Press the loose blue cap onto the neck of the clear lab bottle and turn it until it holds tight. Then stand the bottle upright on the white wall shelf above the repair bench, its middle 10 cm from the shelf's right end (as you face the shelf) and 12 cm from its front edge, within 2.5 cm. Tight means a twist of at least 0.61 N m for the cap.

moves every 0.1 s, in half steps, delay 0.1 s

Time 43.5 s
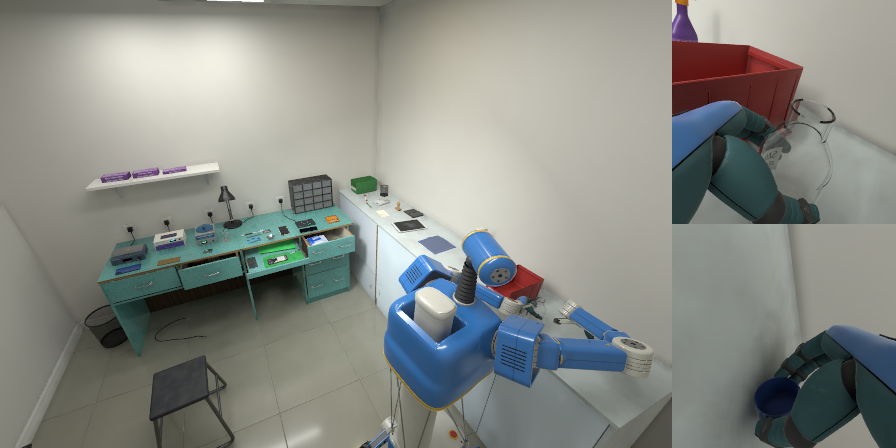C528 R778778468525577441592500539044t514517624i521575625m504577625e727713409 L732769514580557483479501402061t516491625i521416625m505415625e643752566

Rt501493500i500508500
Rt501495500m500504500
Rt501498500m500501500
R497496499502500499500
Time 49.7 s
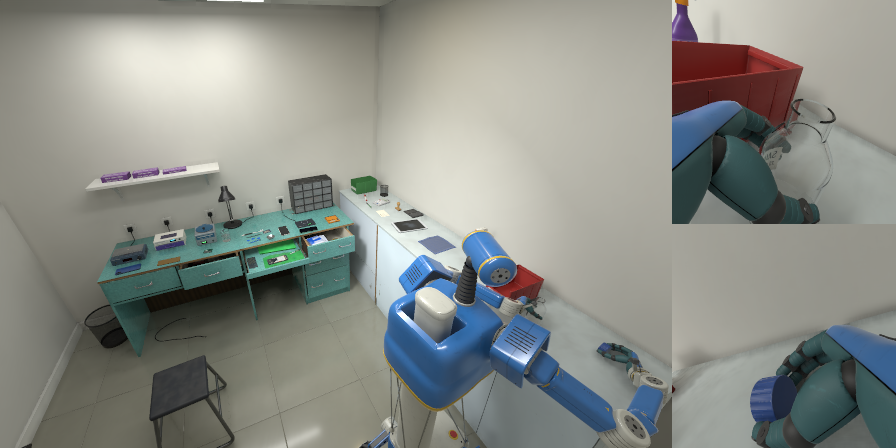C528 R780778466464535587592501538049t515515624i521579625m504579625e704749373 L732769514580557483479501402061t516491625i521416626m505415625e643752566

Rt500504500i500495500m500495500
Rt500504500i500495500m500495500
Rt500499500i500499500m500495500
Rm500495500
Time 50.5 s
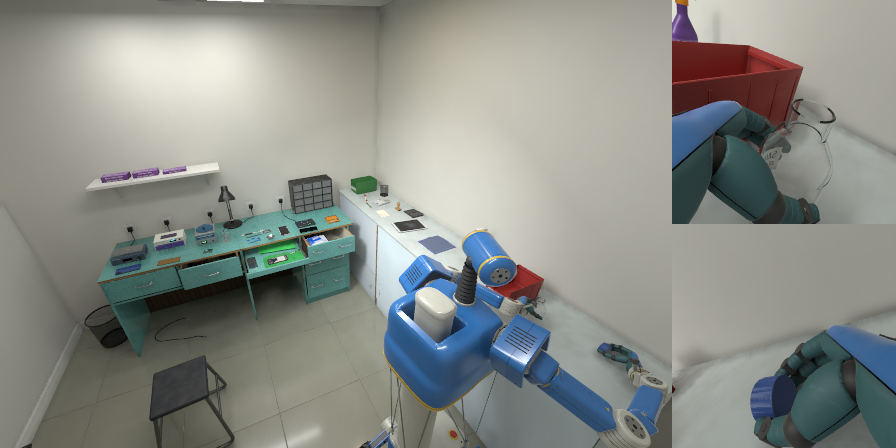C528 R780778466464535587592501538039t515519624i521573625m504572625e704749373 L732769514580557483479501402061t516491625i521416626m505415625e643752566

R496492501t502526494i499483496m500491498
R494482502
R493460505497500497500
R490434508489500493500
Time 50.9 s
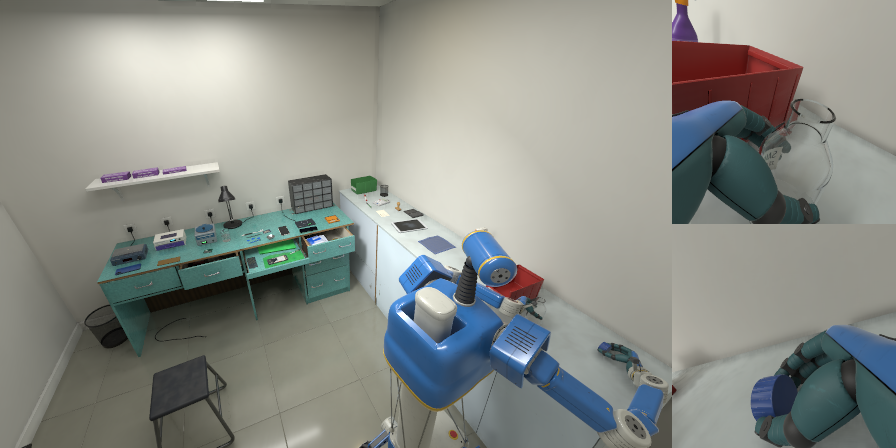C528 R779775467464535586592501538039t515519624i521573625m504572625e704748372 L732769514580557483479501402061t516491625i521416626m505415625e643752566

R488414513479500489500
R486404514469498486500e526382477
R484404515462498485500
R482404515459500483500
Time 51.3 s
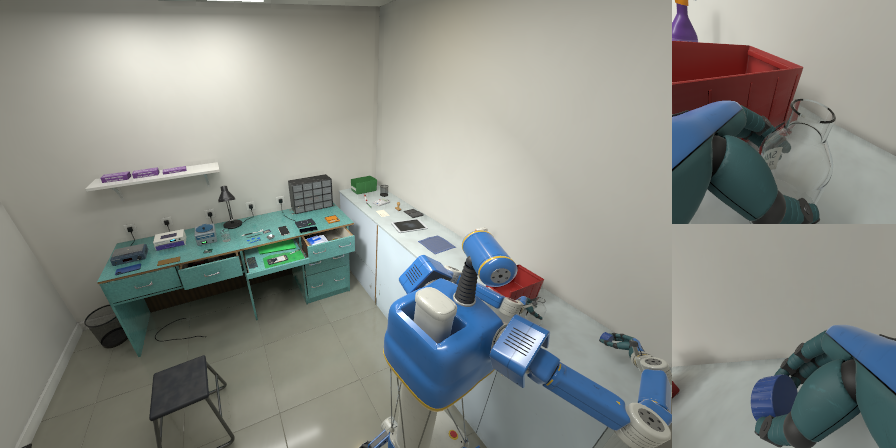C528 R778760469467553578592500539039t515519624i521573625m504572625e708728368 L732769514580557483479501402061t516491625i521416626m505415625e643751566

R478408521459500481500
R472412528461500481500
R465420537459500481500
R456430547459500483500
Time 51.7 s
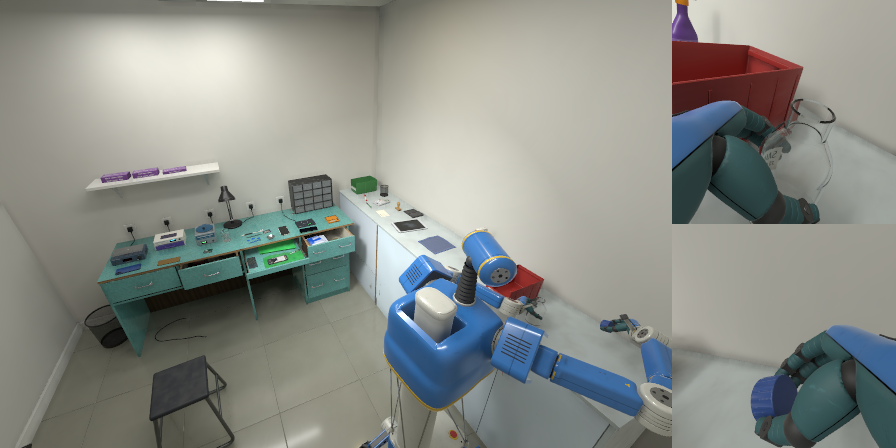C528 R773745473474575561592500539039t515519624i521573625m504572625e710708369 L732769514580557483479501402061t516491625i521416626m505415625e643751566

R450442553459500483500
R442458561459500483500
R439470566459500481500
R436482569461500481500
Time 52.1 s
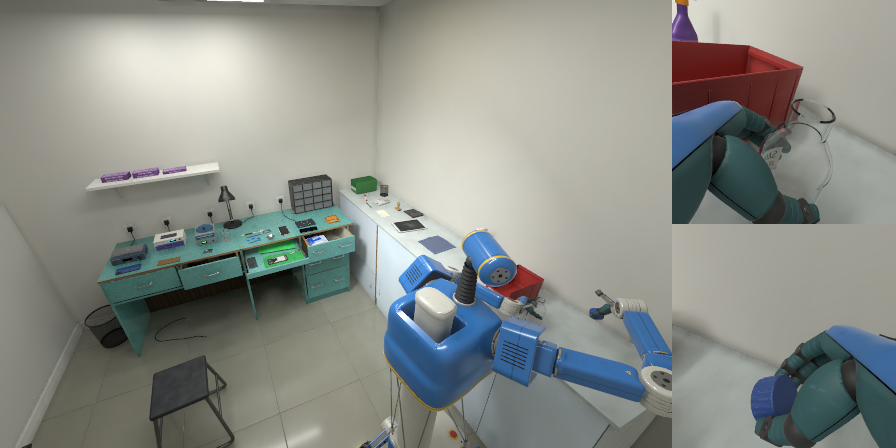C528 R764737483484591539592500539039t515519624i521573625m504572625e715702378 L732769514580557483479501402061t516491625i521416626m505415625e643751566

R436490569461500481500e540482583
R434494568461500481500e539480596
R434494568459500481500e536474611
R432494569459500481500
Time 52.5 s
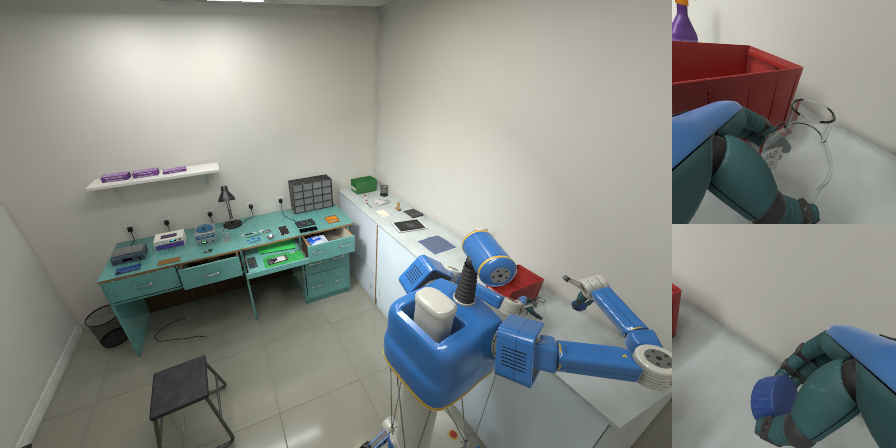C528 R753737495496599514592499539039t515519624i521573625m504572625e723698395 L732769514580557483479501402061t516491625i521416626m505415625e643752566

R434496568459500483500
R434498568459500483500
R434502568459500481500t503526493
R434504568459500481500
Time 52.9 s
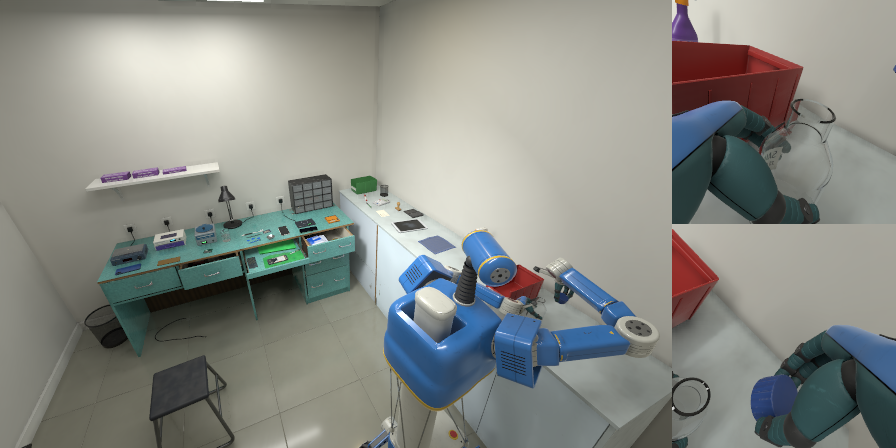C528 R742737506507599487592499539039t515519624i521573625m504572625e726693419 L732769514580557483479501402061t516491625i521416626m505415625e643752566

R440510561464500484500
R453516550474500488500
R467518532486500492500e487498561
R483518513495500498500
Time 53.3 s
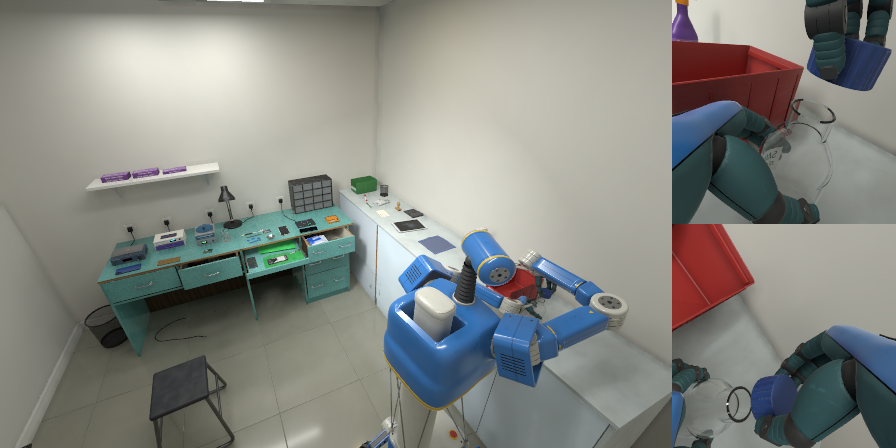C528 R733740516515594469592498539039t515519624i521573625m504572625e723692439 L732769515580557483479501402061t516491625i521416626m505415625e643751566

R494512500
hold
hold
hold
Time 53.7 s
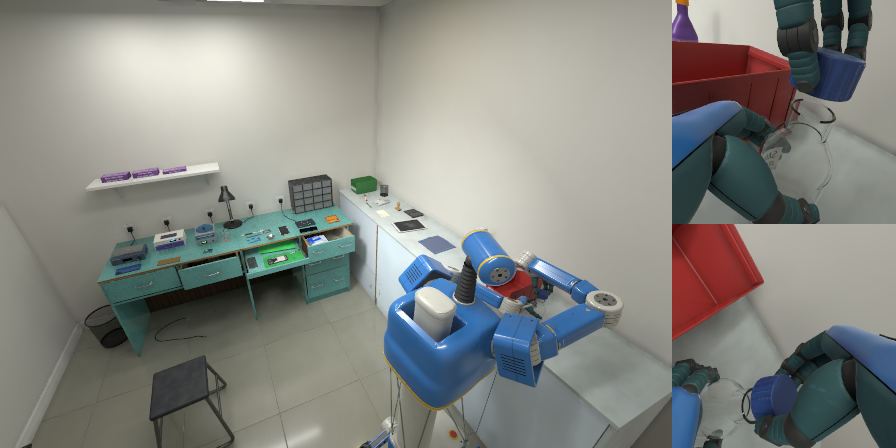C528 R732742516515594468592498539039t515519624i521573625m504572625e723692440 L732769515580557483479501402061t516491625i521416626m505415625e643751566

R497498499
R496504495 Lt503456488m500517498
R495510493
R495516493
R497518497
